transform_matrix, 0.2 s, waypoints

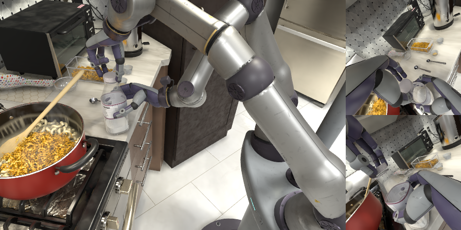R 591 -100 89, 82 46 -35, 49 -87 1, 61, tips 17 13 137, 26 91 138, 6 90 138, -15 90 134. L 591 -107 202, -3 4 -100, -81 58 5, 43, tips 17 -21 137, 25 -81 138, 6 -81 138, -11 -28 72. Camera 432 522 579, -3 -77 -64, -100 0 6
right matrix: 0.303 0.493 0.816 0.591 0.178 -0.870 0.460 -0.100 0.936 0.006 -0.351 0.089; gripper: 0.061; thumb: 0.017 0.013 0.137; index: 0.026 0.091 0.138; middle: 0.006 0.090 0.138; ring: -0.015 0.090 0.134
left matrix: -0.586 -0.810 -0.026 0.591 -0.810 0.585 0.042 -0.107 -0.019 0.045 -0.999 0.202; gripper: 0.043; thumb: 0.017 -0.021 0.137; index: 0.025 -0.081 0.138; middle: 0.006 -0.081 0.138; ring: -0.011 -0.028 0.072

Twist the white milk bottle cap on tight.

right matrix: 0.308 0.480 0.821 0.591 0.173 -0.877 0.447 -0.101 0.935 0.005 -0.354 0.089; gripper: 0.046; thumb: 0.015 0.025 0.136; index: 0.027 0.086 0.138; middle: 0.005 0.086 0.137; ring: -0.016 0.089 0.134
left matrix: -0.340 -0.940 -0.020 0.591 -0.940 0.338 0.043 -0.108 -0.034 0.033 -0.999 0.203; gripper: 0.042; thumb: 0.017 -0.022 0.137; middle: 0.005 -0.081 0.138; ring: -0.011 -0.028 0.071
